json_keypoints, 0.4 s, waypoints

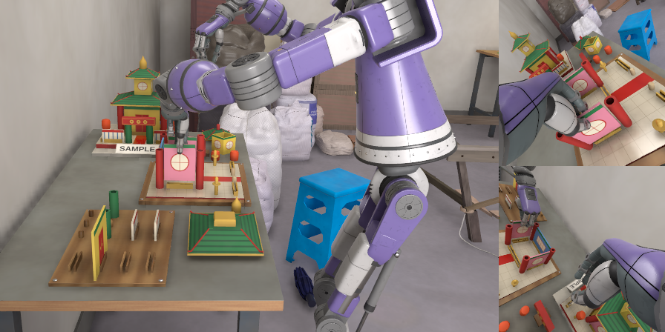R 476 -324 1109, 1 0 -100, 77 64 1, 20, tips 15 30 125, 24 65 125, 6 64 125, -10 40 66. L 494 15 914, 2 -3 -100, -16 99 -3, 0, tips 15 -39 124, 24 -55 125, 6 -54 126, -10 -43 56. Base. Camera 205 1343 1346, 7 -94 -33, -99 -9 5
{"right": {"points": [475.0, -324.7, 1228.7, 460.4, -337.1, 1108.6, 491.0, -311.7, 1108.8], "thumb": [14.8, 29.6, 124.7], "index": [23.6, 64.5, 125.0], "middle": [6.0, 64.0, 125.1], "ring": [-9.9, 39.9, 65.7]}, "left": {"points": [491.9, 18.0, 1034.1, 492.3, 24.5, 913.8, 495.4, 4.7, 914.4], "thumb": [15.0, -39.3, 124.4], "index": [24.1, -54.5, 125.2], "middle": [5.8, -54.2, 125.7], "ring": [-10.1, -43.0, 55.8]}, "base": [0.0, 0.0, 0.000]}

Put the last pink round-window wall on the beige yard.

{"right": {"points": [475.0, -324.5, 1228.8, 460.2, -337.0, 1108.7, 491.1, -311.4, 1108.9], "thumb": [14.8, 29.4, 124.7], "index": [23.6, 64.6, 125.0], "ring": [-9.9, 39.8, 65.4]}, "left": {"points": [491.4, 12.9, 1023.7, 492.7, 18.8, 903.5, 495.9, -1.0, 904.2], "thumb": [16.2, -55.2, 118.6], "index": [22.1, -47.7, 123.4], "middle": [5.7, -46.5, 122.4], "ring": [-10.1, -42.1, 56.3]}}
